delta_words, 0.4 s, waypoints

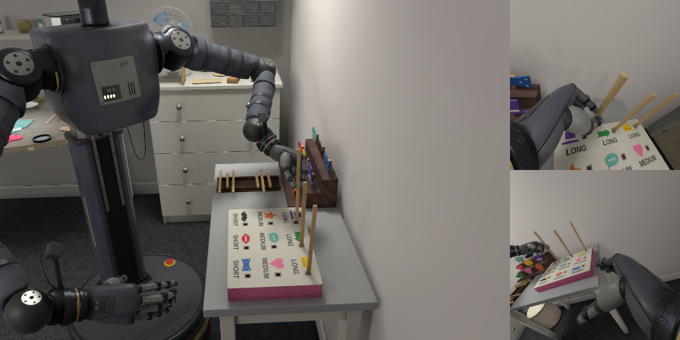R -231 593 642, 30 46 84, 95 -8 -29, 96, tips 15 -12 123, 21 106 124, 4 106 125, -13 107 122, -28 104 102. L 112 555 984, 6 57 -82, -100 -1 -8, 0, tips 15 -38 124, 17 -57 125, 7 -45 63, -10 -43 56, -22 -42 51. Base. Camera 719, 0 46 89, 100 1 0

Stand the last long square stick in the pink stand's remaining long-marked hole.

R right 0 L down 11 near 1 tipaway 1 ccw 3 tipleft 1t501489496i501510496m500500500r500500500l500500500
